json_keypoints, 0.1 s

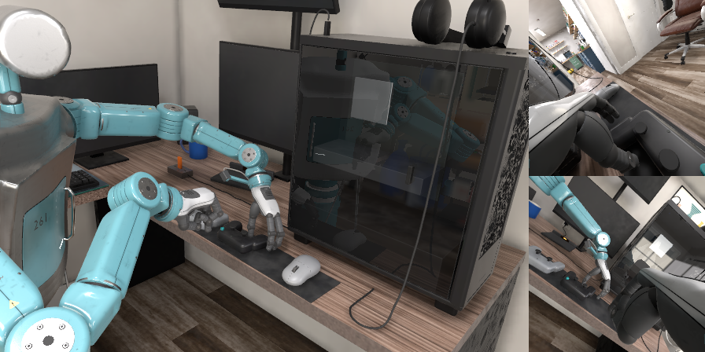R 497 -2 152, 25 33 -91, 69 60 40, 0, tips 21 44 81, 17 48 124, 6 44 74. L 620 174 27, -13 -15 -98, -59 81 -5, 71, tips 15 -4 124, 21 -90 125, 4 -90 125. Camera 575 -824 602, 4 93 -37, 100 -3 4
{"right": {"points": [467.2, -42.0, 261.6, 489.9, -8.4, 148.3, 503.8, 3.6, 156.4], "thumb": [20.9, 43.9, 80.5], "index": [17.2, 47.8, 124.4], "middle": [6.2, 43.6, 74.4]}, "left": {"points": [635.1, 192.3, 144.4, 593.4, 210.6, 24.5, 646.8, 137.4, 29.1], "thumb": [15.1, -4.0, 124.4], "index": [21.1, -89.7, 125.2], "middle": [4.2, -89.6, 125.3]}}

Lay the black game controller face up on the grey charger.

{"right": {"points": [457.9, 2.2, 246.6, 481.9, 42.3, 135.6, 494.0, 55.4, 144.7], "thumb": [20.8, 43.8, 80.5], "index": [16.8, 47.6, 125.0], "middle": [6.3, 43.1, 74.8]}, "left": {"points": [635.2, 192.4, 144.5, 593.4, 210.8, 24.6, 646.8, 137.3, 29.2], "thumb": [15.3, -3.9, 124.1], "index": [21.0, -89.9, 125.0], "middle": [4.2, -90.0, 125.3]}}
